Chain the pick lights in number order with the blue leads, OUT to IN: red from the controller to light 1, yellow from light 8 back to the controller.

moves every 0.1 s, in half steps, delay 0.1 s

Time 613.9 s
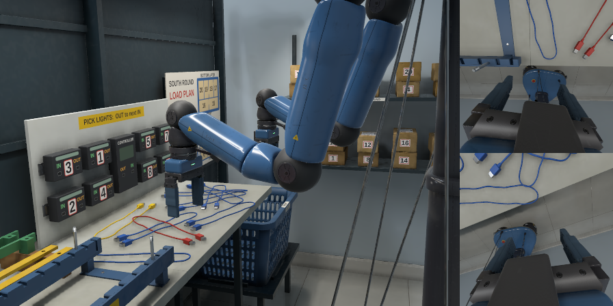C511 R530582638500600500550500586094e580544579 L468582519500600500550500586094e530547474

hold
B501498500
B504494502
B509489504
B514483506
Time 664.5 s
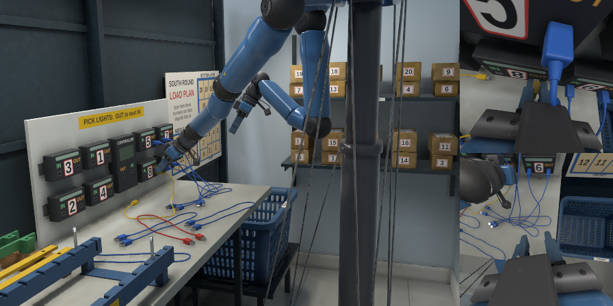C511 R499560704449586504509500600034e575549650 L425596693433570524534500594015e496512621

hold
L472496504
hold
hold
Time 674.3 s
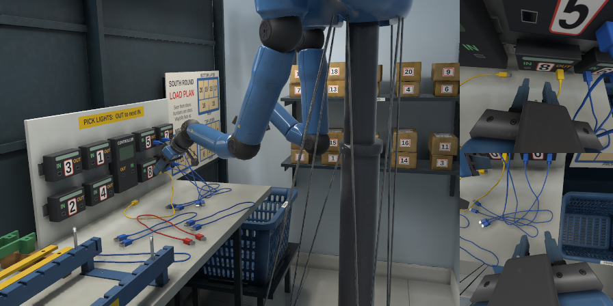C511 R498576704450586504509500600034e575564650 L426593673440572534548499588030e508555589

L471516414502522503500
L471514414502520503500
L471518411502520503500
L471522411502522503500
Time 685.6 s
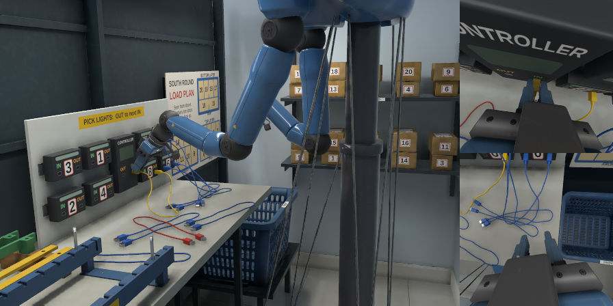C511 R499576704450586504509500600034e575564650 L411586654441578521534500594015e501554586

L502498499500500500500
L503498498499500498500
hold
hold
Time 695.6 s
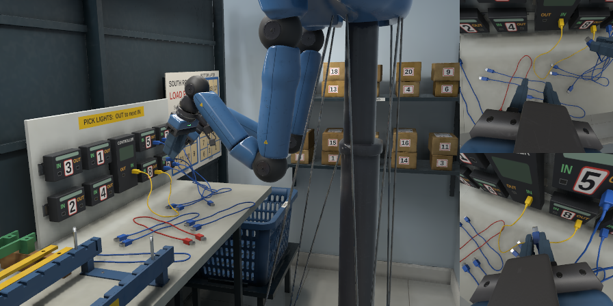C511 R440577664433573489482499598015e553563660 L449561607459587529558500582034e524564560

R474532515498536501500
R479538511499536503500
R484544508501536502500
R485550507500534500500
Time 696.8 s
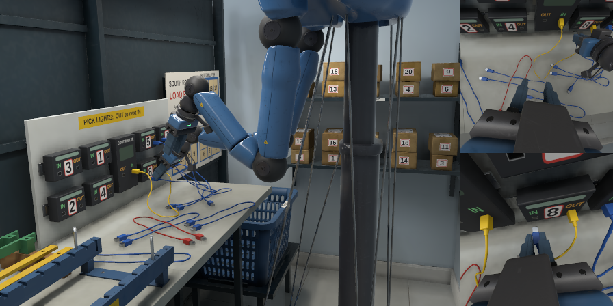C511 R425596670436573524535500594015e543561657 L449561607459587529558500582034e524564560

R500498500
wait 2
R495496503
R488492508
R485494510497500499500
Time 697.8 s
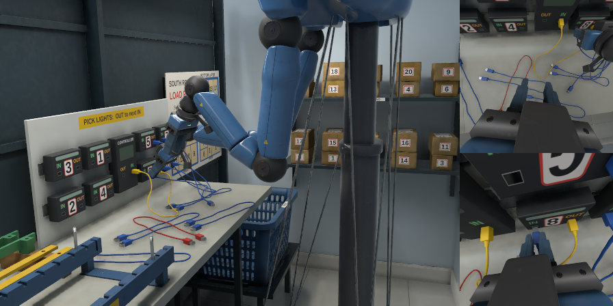C511 R421595673436573523535501594015e539560658 L449561607459587529558500582034e524564560

R483500506
R475502509502500503500
R470504510
R473502510
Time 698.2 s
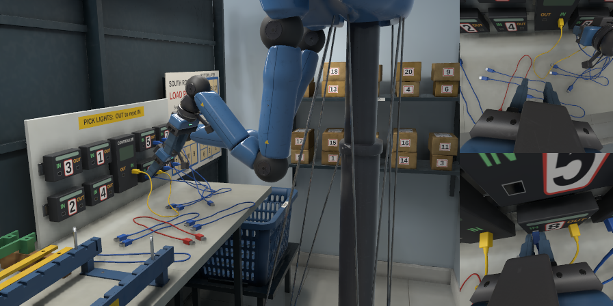C511 R419595674436573524534500594015e536559658 L450561607459586529558500582034e524564560

R479502509501500504500
hold
hold
R492500503501500502500
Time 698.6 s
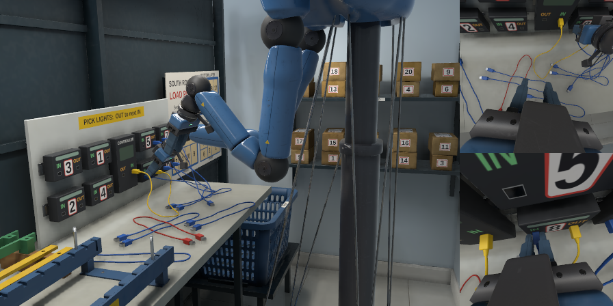C511 R418595674436573523534500594015e535558658 L450561607459586529558500582034e524564560

R503498501500500500500
R504496499
R504496499500500500500
R502496499
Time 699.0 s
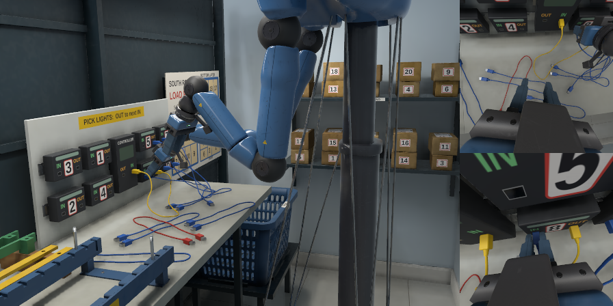C511 R418595674436574523534500594015e535559658 L449561608459587529558500582034e524564560

hold
R502496499500500500511 L499498496
L483498473502496503500
L465498449505490508500
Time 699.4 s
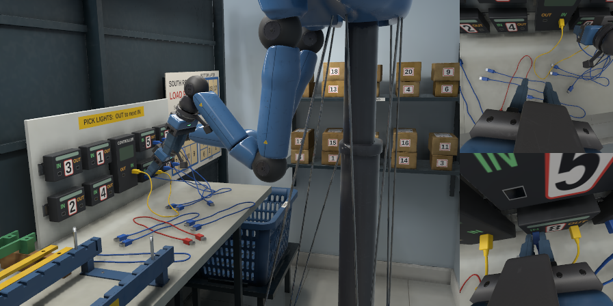C511 R418595674436574523534500594015e535558658 L447561605458586529557500582034e524564560

L460498431505486511500
L461496418506486513500
L467496412506486513500
R504496499500500500508 L472498409506486513500
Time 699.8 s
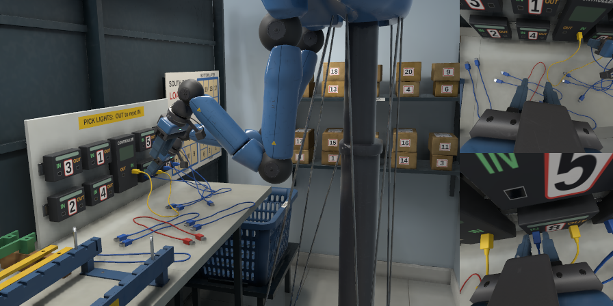C511 R418595674436574523534500594026e535559658 L439561588448581528548500588034e529565557

R521480491500496500500 L472498409506486513500
R536466482500490500500 L473498410506486513500
R540480474500480500500 L477498420505486511500
R534502471502470499500 L481496431504488509500
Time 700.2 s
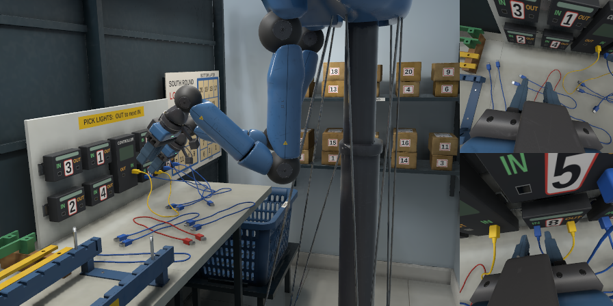C511 R425590670435574518526500597034e542561658 L433560569438574526539499592034e533565556

R526516471501466497500 L487498451503492508500
R522520471499466498500 L490500470501496504500
R522522471499466498500 L494500483499496503500
R525522472502466499500 L495498489
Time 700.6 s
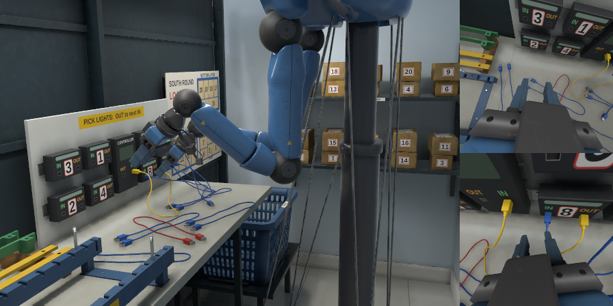C511 R430594663433575500500500600034e548562659 L430560561434571525535500594034e533565556

R525522472502466499500
R525520472499466498500
R525522472499466498500
R525522472501466497500
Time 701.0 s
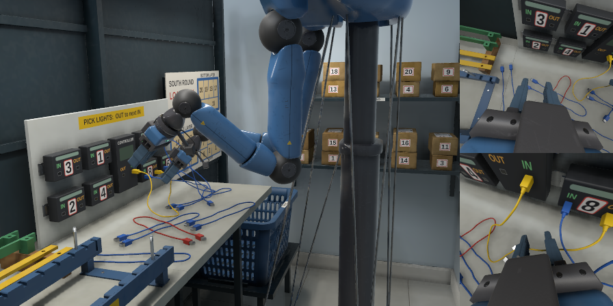C511 R436599657436575484474499597034e552563659 L430560560434571524534500594034e533565556

R525522472501466497500
R525522472502466499500 L500500500
R528520473500466500500
R528520473499466498500
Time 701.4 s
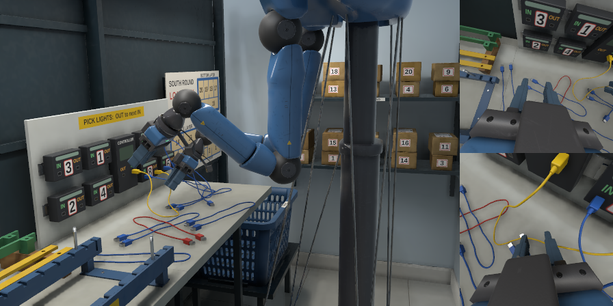C511 R440603652442576470453499588034e553563659 L430560560434571524534500594034e533565556

R524518475501470497500
R520516480501474497500
R515512486499482498500
R507506493500490500500
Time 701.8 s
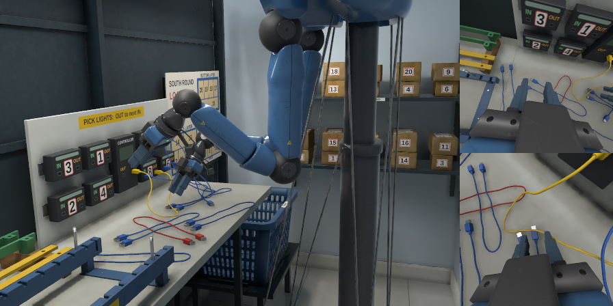C511 R445607647451577458435500576034e553563660 L430560560434571524534500594034e533565556

R505502497
hold
hold
hold
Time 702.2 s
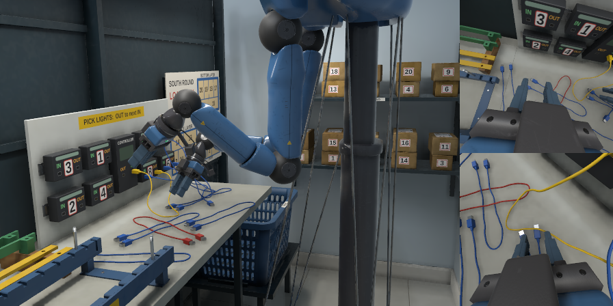C511 R446608646452577457433500574034e554563660 L430560560434571524534500594034e533565556

hold
R498500501500500500494
hold
hold
hold
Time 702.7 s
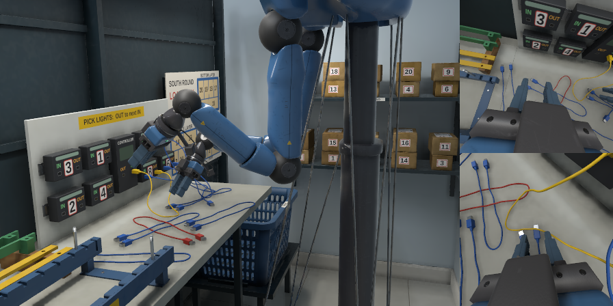C511 R446608646452577457433500574034e553563660 L430560560434571524534500594034e533565556

hold
hold
R496508498
R488526493
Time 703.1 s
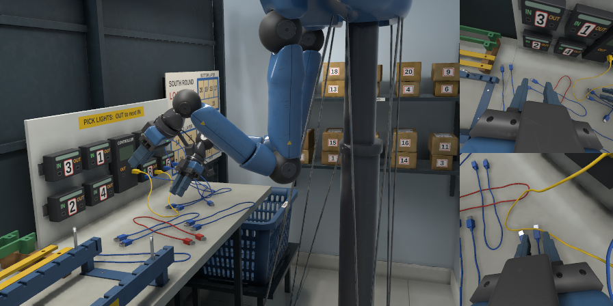C511 R446609646452577457433500574028e553563660 L430560560434571524534500594034e533565556

R485534491
R487530492
R491522494
R497516495
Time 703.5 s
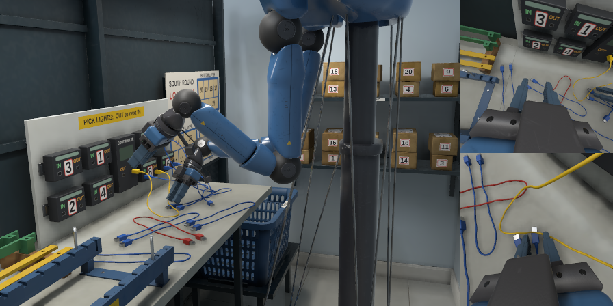C511 R443615644452577457433500574028e550563660 L430560560434571524534500594034e533565556

R498508497
hold
hold
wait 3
R500500500500500500472
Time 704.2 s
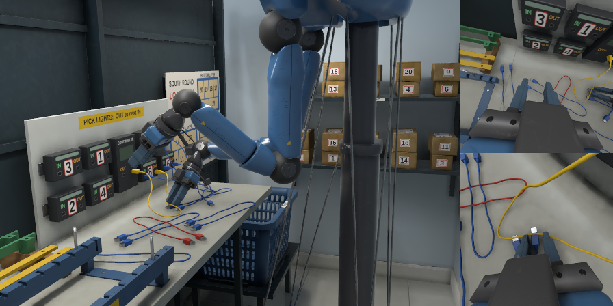C511 R443616644452577457433500574028e550563660 L430560560434571524534500594034e533565556

hold
hold
hold
hold
hold
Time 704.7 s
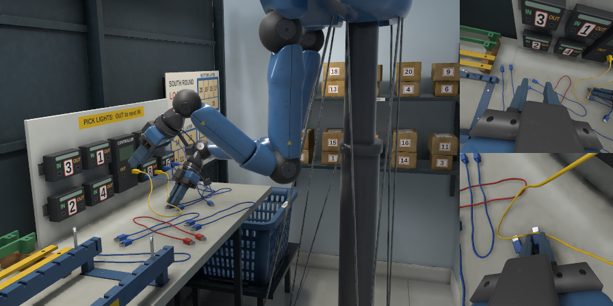C511 R443616644452577457433500574015e550563660 L430560560434571524534500594034e533565556

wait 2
R521484517
R539464534
R532436527500504500500
R515410512500510500500
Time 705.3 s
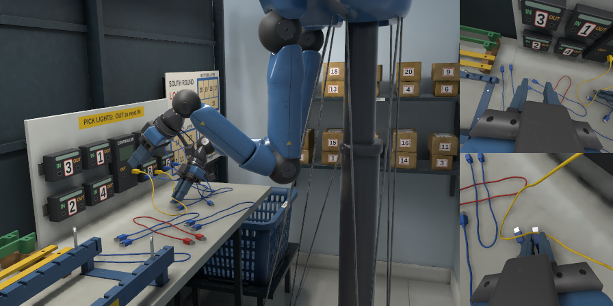C511 R448608649451577458434499575015e555564660 L430560560434571524534500594034e533565556

R500398500500520500500
R491400489499528498500
R480410480499532498500
R470420472500534500500
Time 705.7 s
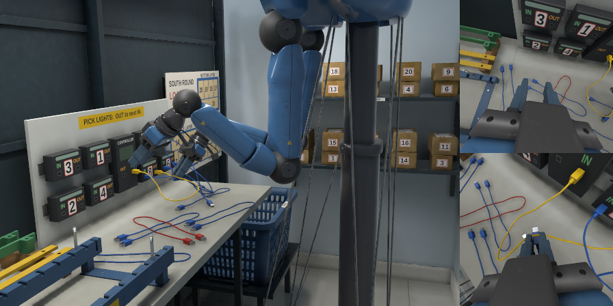C511 R446587647445577468450500587015e555564659 L430560560434571524534500594034e533565556

R461436461500536500500
R452450452498536501500
R445468441498534501500
R438480433500534500500
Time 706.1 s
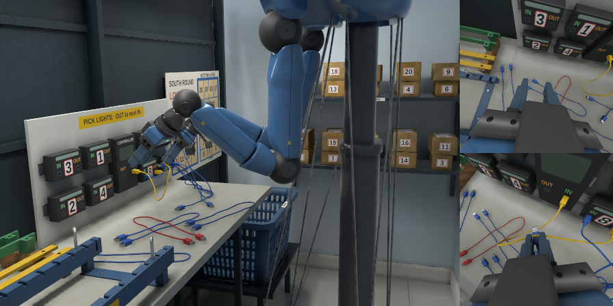C511 R436576637438577484475500597015e546562655 L430560560434571524534500594034e533565556

R431492430500536500500
R431504430501534502500
R437518436501534502500
R444530443498536501500
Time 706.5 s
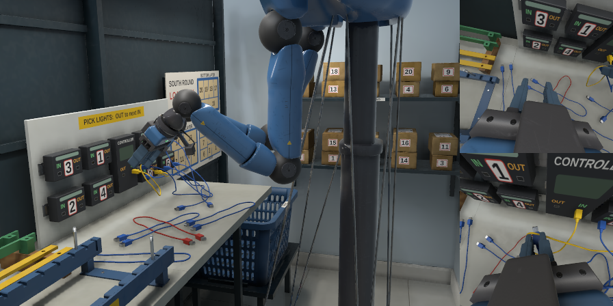C511 R421577622436577502502499600015e531556645 L430560560434571524534500594034e533565556

R456550455498536501500
R467568467500534500500
R469574482500530500500
R468570495498524501500
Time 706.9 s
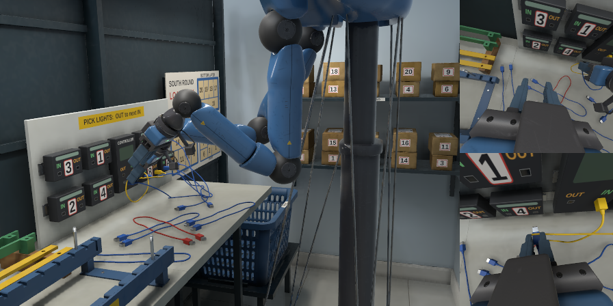C511 R413588615438577517526499597015e524551638 L430560560434571524534500594034e533565556

R470546505497514499500
R473518510
R480504510500502500500
R490502507
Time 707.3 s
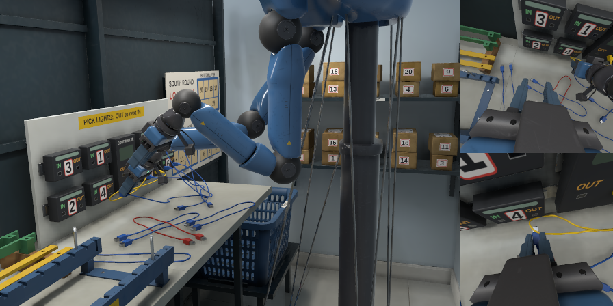C511 R406596616440577522535500594015e515544635 L430560560434571524534500594034e533565556

hold
hold
R500500500
hold
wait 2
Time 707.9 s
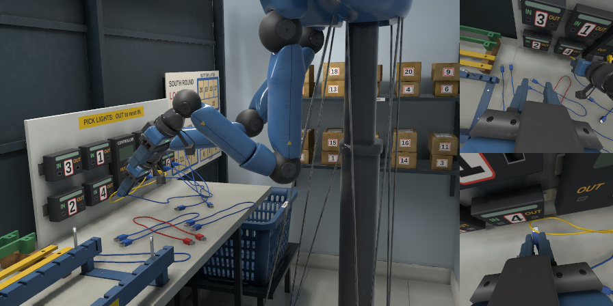C511 R406596616440577523535500594015e514543634 L430560560434571524534500594034e533565556

R528496491496504493500
R553494482491508489500
R550492482486514483500
R538490489483518478500
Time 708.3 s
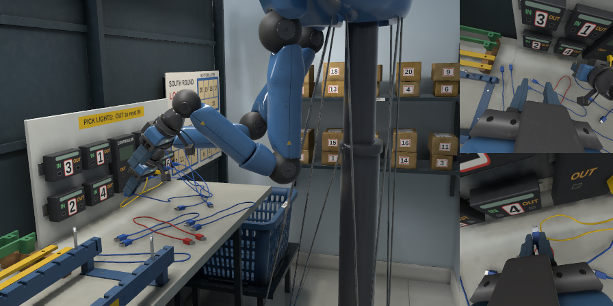C511 R414596614447582521540503591015e518546635 L430560560434571524534500594034e533565556

R528488491482520476500
R523490495481520474500
R520490494481520474500
R522488493481520474500
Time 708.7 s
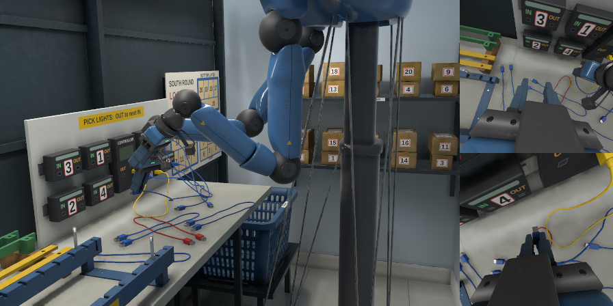C511 R419593612464592516553506585015e514543634 L430560560434571524534500594034e533565556

R522488493482520476500
R522488493482520476500
R522486493481520474500
R522486493481520474500
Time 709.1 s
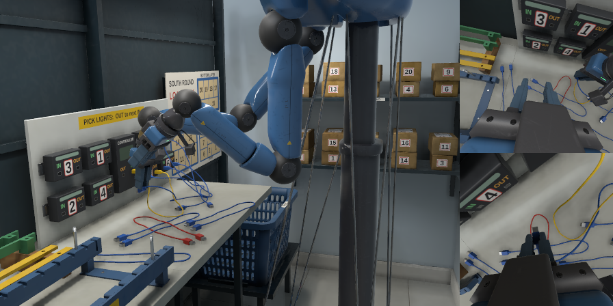C511 R424591610486599504568506573015e507538635 L430560560434571524534500594034e533565556

R521486491482520476500
R521486491482518476500
R521484491482518476500
R519484492484518479500
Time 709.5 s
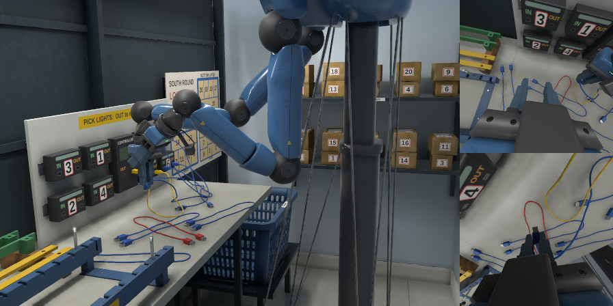C511 R429587608505599491579502562015e502533637 L430560560434571524534500594034e533565556

R506488498497504495500
R492494505510488512500
R484498505517482522500
R483496506518482524500
